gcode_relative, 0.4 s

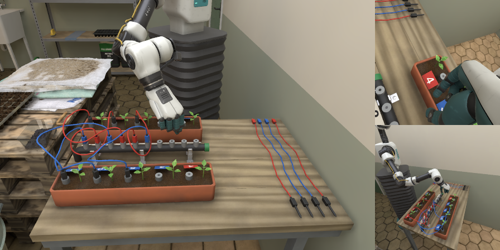R 489 -483 176, -16 16 -97, 99 0 -16, 9, tips 15 30 124, 15 64 126, 6 43 74, -10 40 66, -21 39 59. Base. Camera 1002 -859 586, -65 54 -53, 64 77 1

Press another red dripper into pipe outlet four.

G91 G1 X-0.7 Y88.9 Z-0.5 A5.9 B0.8 C10.7 S8.8
